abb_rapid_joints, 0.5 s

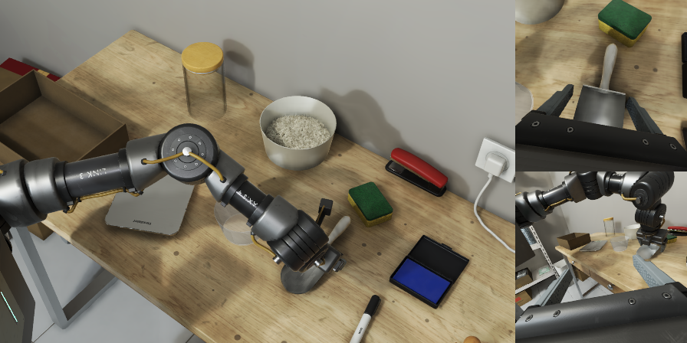R joints 44 38 -39 113 -47 24 -122, 459 -50 1006, -7 99 -7, 100 8 4, 110. L joints 101 7 -127 65 -79 -8 10, 689 283 887, 30 51 -81, 70 -69 -17, 96. Torso joints 670. Camera 470 -540 2080, 7 66 -75, 99 -12 -1
T_ROB_R: MoveAbsJ [43.7,38.3,-39.1,113.5,-47.0,23.7,-121.9], vmax, fine, tool0;
T_ROB_R: g_MoveTo 110.0;
T_ROB_L: MoveAbsJ [101.2,7.3,-126.8,65.0,-78.7,-7.8,9.7], vmax, fine, tool0;
T_ROB_L: g_MoveTo 96.0;
Set_torso [669.6];

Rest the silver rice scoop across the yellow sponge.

T_ROB_L: MoveAbsJ [101.2,7.2,-126.8,64.8,-78.6,-7.7,9.6], vmax, fine, tool0;
T_ROB_L: g_MoveTo 52.2;
